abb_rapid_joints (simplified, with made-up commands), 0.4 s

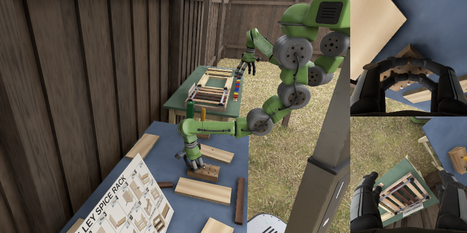R joints 5 16 73 27 120 149 23, 600 -240 364, 6 1 -100, -3 100 0, 126, tips 18 -74 147, 18 74 147, -18 74 147, -18 -74 147. L joints 46 -15 41 59 148 117 -92, 328 407 36, -3 -21 -98, 99 -13 -1, 4, tips 18 10 130, 18 -9 130, -18 -7 130, -18 6 129. Torso joints 835. Base. Camera -386 1067 790, 72 -54 -43, -58 -81 3
T_ROB_R: MoveAbsJ [5.1,16.4,72.9,27.1,120.0,148.7,22.8], v10, fine, tool0;
T_ROB_R: g_MoveTo 126.1;
T_ROB_R: Set_thumb [18.4,-73.8,146.7];
T_ROB_R: Set_index [18.4,73.7,146.7];
T_ROB_R: Set_middle [-18.4,73.7,146.7];
T_ROB_R: Set_ring [-18.4,-73.7,146.7];
T_ROB_L: MoveAbsJ [45.8,-15.1,41.4,59.1,147.9,116.8,-92.4], v10, fine, tool0;
T_ROB_L: g_MoveTo 3.7;
T_ROB_L: Set_thumb [18.4,10.3,130.5];
T_ROB_L: Set_index [18.4,-9.4,130.5];
T_ROB_L: Set_middle [-18.4,-6.8,129.8];
T_ROB_L: Set_ring [-18.4,6.5,129.5];
Set_torso [834.7];
Set_base [0.0,0.0,0.0];

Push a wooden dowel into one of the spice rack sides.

T_ROB_L: MoveAbsJ [46.0,-15.9,42.5,59.7,147.5,118.3,-93.3], v20, fine, tool0;
T_ROB_L: g_MoveTo 0.0;
T_ROB_L: Set_thumb [18.4,7.6,129.2];
T_ROB_L: Set_index [18.4,-5.2,129.3];
T_ROB_L: Set_middle [-18.4,-3.7,128.6];
T_ROB_L: Set_ring [-18.4,3.5,128.5];
Set_base [-0.1,0.1,0.0];
